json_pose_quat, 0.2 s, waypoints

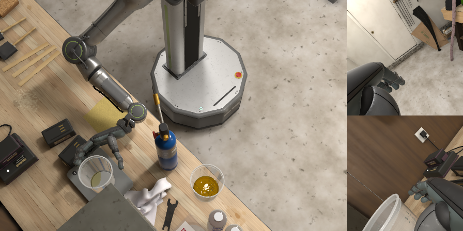R 322 -856 114, 64 -75 -14, -76 -65 0, 114, tips 18 -27 138, 25 138 140, 4 138 141, -15 139 136, -34 136 113. L 446 406 526, 0 0 -100, -100 0 0, 114, tips 18 13 147, 25 -124 148, 5 -124 149, -15 -125 145, -33 -123 122. Camera 873 -933 1549, -32 26 -91, 69 73 -3
{"right": {"position": [0.322, -0.856, 0.114], "rotation": [0.276, 0.684, -0.315, 0.596], "gripper": 0.114, "thumb": [0.018, -0.027, 0.138], "index": [0.025, 0.138, 0.140], "middle": [0.004, 0.138, 0.141], "ring": [-0.015, 0.139, 0.136], "little": [-0.034, 0.136, 0.113]}, "left": {"position": [0.446, 0.406, 0.526], "rotation": [0.000, 0.706, -0.708, -0.001], "gripper": 0.114, "thumb": [0.018, 0.013, 0.147], "index": [0.025, -0.124, 0.148], "middle": [0.005, -0.124, 0.149], "ring": [-0.015, -0.125, 0.145], "little": [-0.033, -0.123, 0.122]}}

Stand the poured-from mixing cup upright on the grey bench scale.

{"right": {"position": [0.297, -0.819, 0.143], "rotation": [0.269, 0.684, -0.308, 0.604]}, "left": {"position": [0.445, 0.406, 0.526], "rotation": [0.000, 0.706, -0.708, 0.000]}}
